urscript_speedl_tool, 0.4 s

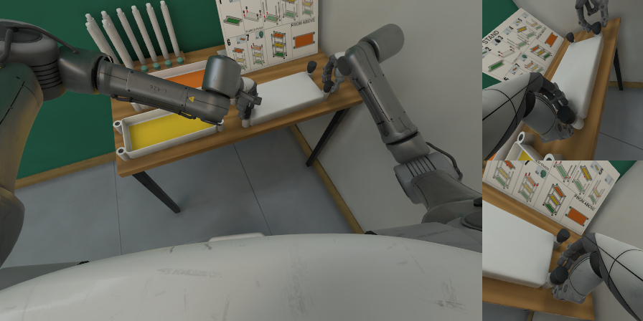R 319 517 594, 2 100 -2, -12 2 99, 40, tips 14 22 134, 26 79 135, 7 79 135, -10 43 71. L 17 513 468, 1 100 -1, -39 -1 -92, 40, tips 14 -23 134, 26 -79 136, 7 -79 135, -11 -43 71. Base. Head -6 61. Camera 589, 0 88 48, 100 0 0

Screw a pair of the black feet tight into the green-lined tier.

speedl(in_tool([0.000, 0.000, 0.000, -0.02, -0.02, -1.55]), a=5) # right
rq_move(186) # right
set_thumb([0.003, 0.021, 0.000]) # right
set_index([0.000, -0.013, 0.000]) # right
set_middle([0.000, -0.013, 0.000]) # right
set_ring([0.000, 0.000, 0.000]) # right
speedl(in_tool([0.000, -0.002, 0.001, 0.00, 0.01, -1.54]), a=5) # left
rq_move(183) # left
set_thumb([0.002, -0.012, 0.000]) # left
set_index([0.000, 0.015, 0.000]) # left
set_middle([0.000, 0.013, 0.000]) # left
set_ring([0.000, 0.000, 0.000]) # left
set_base([0.000, 0.000, 0.000])
set_head([0.00, 0.00])
